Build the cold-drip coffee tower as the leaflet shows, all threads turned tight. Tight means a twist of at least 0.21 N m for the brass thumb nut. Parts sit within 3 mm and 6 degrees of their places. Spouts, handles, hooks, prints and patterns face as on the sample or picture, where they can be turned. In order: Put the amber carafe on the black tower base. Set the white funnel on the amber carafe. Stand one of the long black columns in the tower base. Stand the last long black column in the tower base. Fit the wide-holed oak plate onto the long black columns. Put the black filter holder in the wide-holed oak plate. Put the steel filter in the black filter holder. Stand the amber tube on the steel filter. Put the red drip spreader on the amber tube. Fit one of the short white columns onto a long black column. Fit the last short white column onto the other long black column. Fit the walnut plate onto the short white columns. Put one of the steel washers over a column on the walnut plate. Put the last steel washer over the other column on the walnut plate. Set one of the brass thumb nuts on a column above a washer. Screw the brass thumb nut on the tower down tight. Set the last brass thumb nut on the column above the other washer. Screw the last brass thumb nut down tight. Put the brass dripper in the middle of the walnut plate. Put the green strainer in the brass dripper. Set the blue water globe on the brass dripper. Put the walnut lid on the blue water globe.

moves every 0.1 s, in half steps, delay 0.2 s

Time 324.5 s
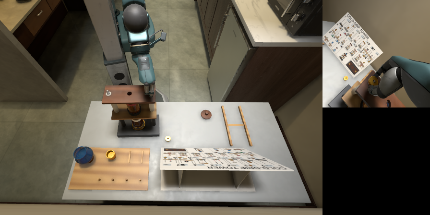C558 R490616340500600500516500401013t515527624i515566625m507545569e470513439

Rt494498499i506502499
Rt486502500i512498500
Rt483506500i516494500
Rt487508500i512492500
Rt495509500i505492499
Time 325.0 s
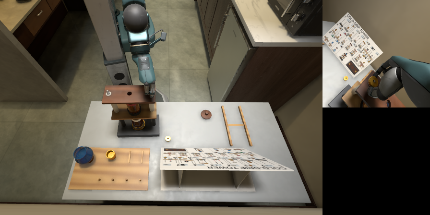C558 R490616340500600500516500401018t511524624i520569625m507545569e470513439

Rt503510500i498491499
Rt507510499i495491498
Rt507505500i495494499
Rt507504499
Rt508503499i495495498
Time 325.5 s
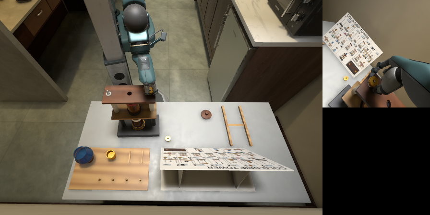C558 R490616340500600500516500401003t501534624i530559625m507545569e470513439

Rt509503499i494496498
Rt511504499i493496498
Rt511505499i492496498
Rt512506498i493495497
Rt511507498i494493498
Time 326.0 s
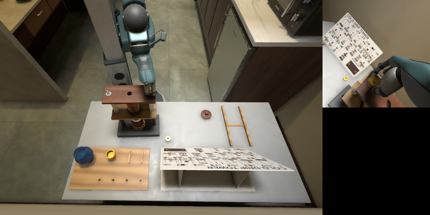C558 R490616340500600500516500401008t505530624i525562625m507545569e470513439

Rt509508498
Rt505500500i497501500
Rt504497499i499503499
Rt503496499i499504499
Rt497497499i503503499
